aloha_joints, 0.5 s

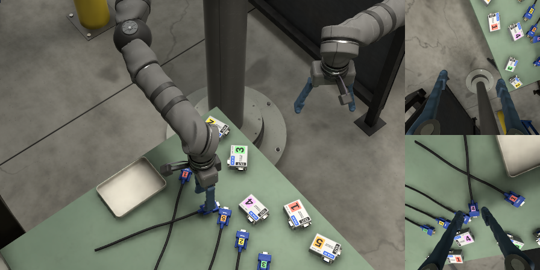R joints 81 7 -89 42 -127 93 -103, 721 -81 74, 13 1 -99, -92 -37 -12, 46. L joints 89 43 -77 95 137 -128 97, 554 236 243, 0 0 -100, 0 -100 0, 124. Camera 1435 -48 1538, -53 -2 -85, 2 100 -4
[1.562, 0.758, -1.348, 1.656, 2.383, -2.239, 1.700, 1.00, 1.419, 0.114, -1.549, 0.732, -2.221, 1.615, -1.800, 0.37]

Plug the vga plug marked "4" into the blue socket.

[1.562, 0.758, -1.348, 1.656, 2.383, -2.239, 1.700, 1.00, 1.359, 0.078, -1.547, 0.651, -2.218, 1.539, -1.808, 0.37]
